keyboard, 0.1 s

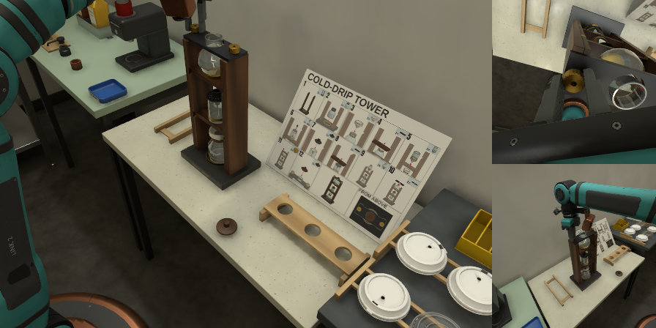R -123 403 962, 0 100 0, 95 0 -30, 25. Base. Camera 804, 0 67 75, 100 0 0

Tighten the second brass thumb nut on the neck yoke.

> q11 z10
